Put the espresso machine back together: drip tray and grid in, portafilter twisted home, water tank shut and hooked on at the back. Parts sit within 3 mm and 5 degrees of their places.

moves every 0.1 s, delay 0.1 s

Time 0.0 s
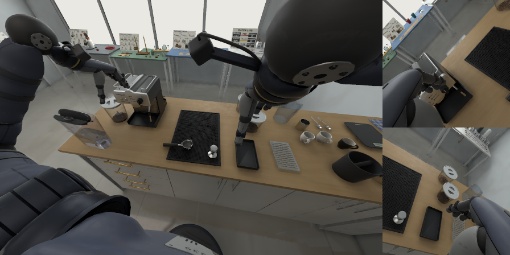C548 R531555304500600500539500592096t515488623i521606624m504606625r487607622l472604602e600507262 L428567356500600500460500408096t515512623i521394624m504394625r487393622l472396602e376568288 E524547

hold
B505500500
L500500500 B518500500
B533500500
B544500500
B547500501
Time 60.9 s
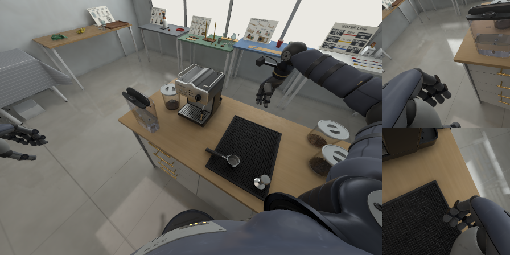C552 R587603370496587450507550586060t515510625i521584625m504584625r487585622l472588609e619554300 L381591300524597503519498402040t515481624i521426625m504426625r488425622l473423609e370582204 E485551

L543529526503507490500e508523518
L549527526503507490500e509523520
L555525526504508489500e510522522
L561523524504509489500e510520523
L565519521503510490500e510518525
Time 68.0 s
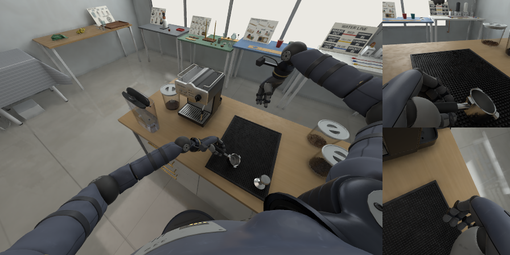C552 R587603370496587450507550586060t515510625i521584625m504584625r487585622l472588609e619554300 L538646327563573473445518419011t514464626i522435625m504441623r488425622l473423609e429613274 E485551

L500492500
hold
hold
hold
Rt500491500i500509500m500509500r500509500l500506499 L499487499
Rt500483499i500517500m500517500r500517500l500511496 L499475499
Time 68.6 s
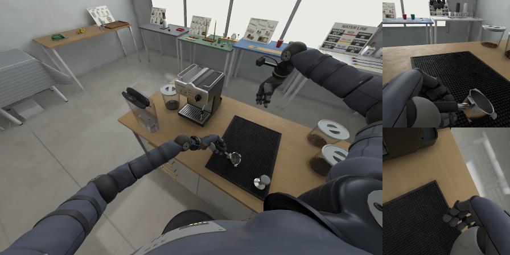C552 R587603370496587450507550586060t515510625i521584625m504584625r487585622l472588609e619554300 L538644327563573473444518419011t514464626i523435625m504441623r488425622l473423609e429612274 E485551

Rt500480498i500517499m500520500r500520500l501513495 L496468500500499499500
Ri500510499l500510495 L491466501500497499500
Ri500506499 L479467502499493499500
L467471503499489499500
L458475503499487498500
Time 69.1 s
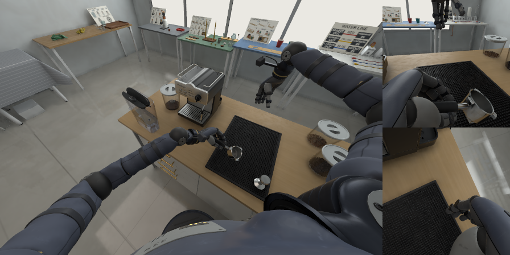C552 R586603370495587450507550586096t515488623i521604624m504606625r487606622l472603603e619554300 L533628328565572476449518416011t514464626i523435625m504441623r488425622l473423609e423610275 E485551

L456477502499486498500e469501481
L456478503499485498500e471500480
L456478503499485498500
L456479503498485498500
L456479504498486498500
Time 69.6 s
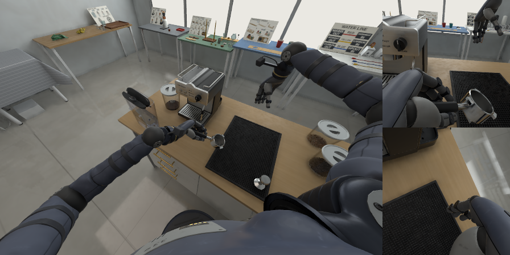C552 R587603370496587450507550586096t515488623i521606624m504606625r487607622l472604602e619554300 L510616330571570494475518405011t514464626i523435625m504441623r488425622l473423609e407611265 E485551

L456479504499486498500
L456478503499485499500
L456478503498485499500
L457478503499485498500
L457479503499485498500
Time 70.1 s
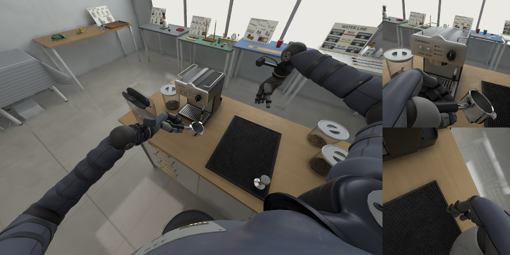C552 R587603370496587450507550586096t515488623i521606624m504606625r487607622l472604602e619554300 L486604333572568513503515401011t514464626i523435625m504441623r488425622l473423609e396609255 E485551

R499499499 L456479504499485498500e481489488
R490494497501500502500 L456478504499485498500
R479487495502500506500 L457478504499485499500
R467481493504501509500 L457478503498485499500
R460477491505501511500 L457478503499485498500
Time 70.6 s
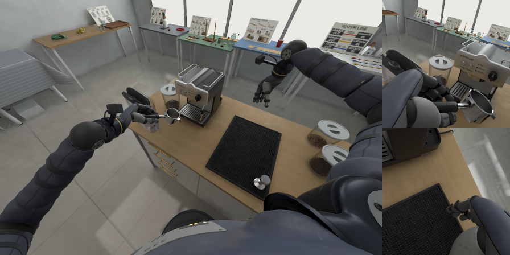C552 R582601369492587451505549587096t515488623i521606624m504606625r487607622l472604602e620553299 L462592336567566532532513406011t514464626i523435625m504441622r488425622l473423609e386604248 E485551

R457475490505501511500 L457478503499485498500
R456474491505501512500 L457478504499485499500
R455475491505500512500e499494501 L457478504499485499500e494493498
R456476491505500512500 L458478504499485498500e488484496
R457476490505501512500 L458478504499485498500
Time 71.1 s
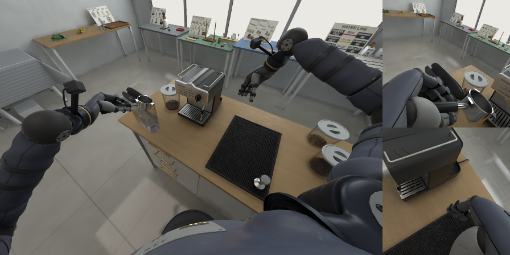C552 R558587365473588460496540591096t515488623i521606624m504606625r487607622l472604602e620552299 L438580338558566549558509419011t514464626i523435625m504441622r488425622l473423609e381598244 E485551

R457475490504501513500 L457478504499485499500
R456475490504501513500 L458478503499485499500
R457476491505501512500 L458477504499485498500
R459478491505501511500 L459478504499485498500
R461479492504500511500 L461479504499486499500
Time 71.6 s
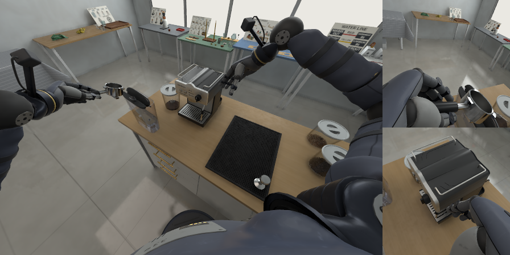C552 R535575360454583468490532594096t515488623i521606624m504606625r487607622l472604602e618551302 L416570341545565561577506437011t514464626i523435625m504441622r488425622l473423609e375589244 E485551

R470483493503500509500 L469483503499489499500
R481489495502500506500 L479488502500492500500
R492495498 L491494500
R499498499501500501500 L499497499500499500500
hold
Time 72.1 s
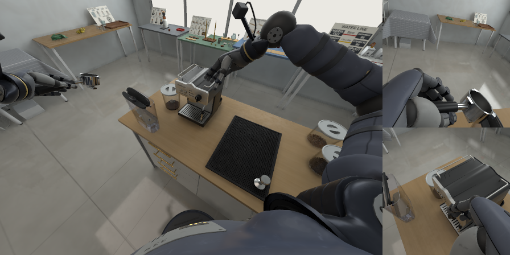C552 R518566357442577473486524596096t515488623i521606624m504606625r487607622l472604602e615550306 L399561343533566568588503454011t514464626i523435625m504441622r488425622l473423609e374584246 E485551

L501499499501500500500
hold
hold
R500500500
hold
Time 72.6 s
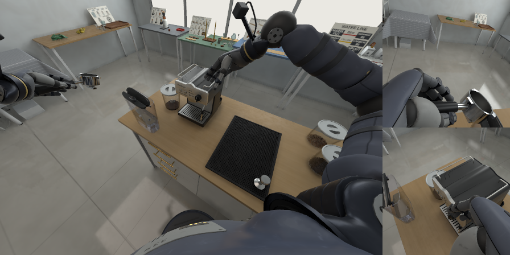C552 R518566357442577473486523596096t515488623i521606624m504606625r487607622l472604602e615550305 L399561343533565568589503454011t514464626i523435625m504441622r488425622l473423609e374585246 E485551

hold
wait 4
L501498499 B500500503
B500500510
B500500522
R499500499 B500500534
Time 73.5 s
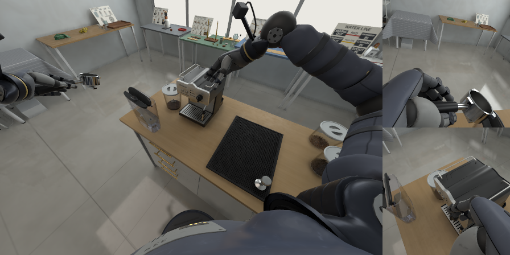C552 R518566357442577473486523596096t515488623i521606624m504606625r487607622l472604602e615550305 L399561343533565568589503454011t514464626i523435625m504441622r488425622l473423609e374585246 E485551

R497500499 L497499498 B500500545
B500500554
L498499498 B500500562
R500499499 B501500568
R500499499 L500499498 B501500572
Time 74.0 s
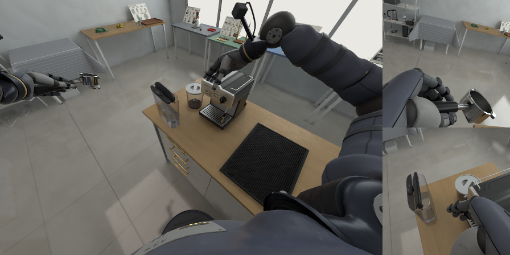C552 R518566357442577473486523596096t515488623i521606624m504606625r487607622l472604602e615550305 L399561343533565568589503454011t514464626i523435625m504441622r488425622l473423609e374584246 E485551

B501500576
B500500577
B500500577
R500499498 L500498498500499500500 B501500574
B501500570
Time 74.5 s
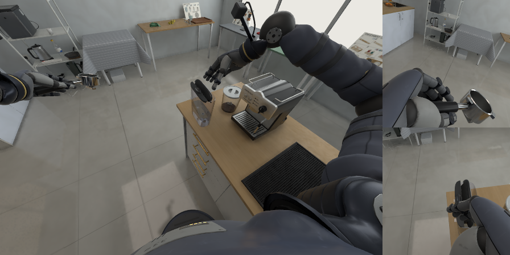C552 R518566357442577473486523596096t515488623i521606624m504606625r487607622l472604602e617550302 L398561342533565568589503454011t514464626i523435625m504441622r488425622l473423609e375585249 E485551

L502499500 B501500565
L502499500 B501500557
R502500499 B501500548
B501500539
L502498499 B501500528
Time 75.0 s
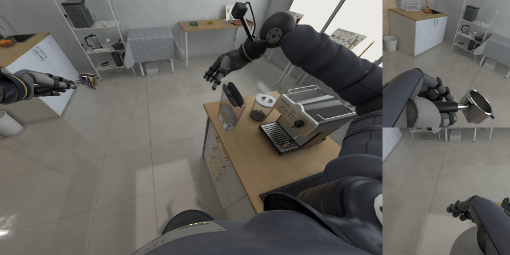C552 R518566357442577473486523596096t515488623i521606624m504606625r487607622l472604602e616550304 L399561343533565568589503454011t514464626i523435625m504441622r488425622l473423609e374584248 E485551

L502498500 B500500516
R503500500 L503499501 B501500505
B507500500
B516500499
L500500503500501500500 B526500502
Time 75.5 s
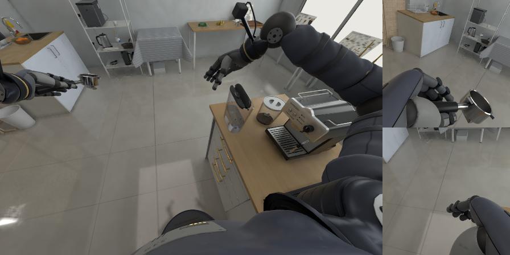C552 R518566357442577473486523596096t515488623i521606624m504606625r487607622l472604602e615550306 L399561343532565568589504454011t514464626i523435625m504442622r488425622l473423609e374585247 E485551

L498501505 B535500504
B544500505
B551500504
B556500504
B561501504
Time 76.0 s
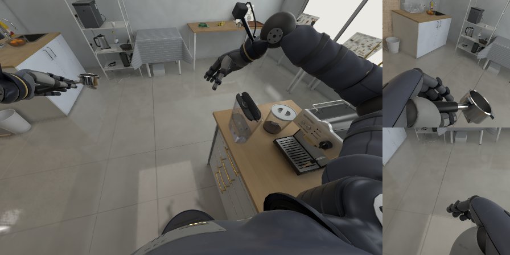C552 R518566357442577473487523596096t515488623i521606624m504606625r487607622l472604602e616550303 L399561343533565568589503454011t514464626i523435625m504442622r488425622l473423609e375585244 E485551

B565501503
B567501501
B567501500
B565501500
B562501500
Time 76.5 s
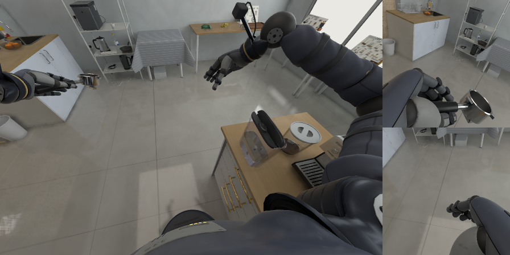C552 R518566357442577473486523596096t515488623i521606624m504606625r487607622l472604602e616550301 L399561343533566568589503454011t514464626i523435625m504442622r488425622l473423609e375584243 E485551

B559501499
B553501498
B546500498
B538500498
B530500499
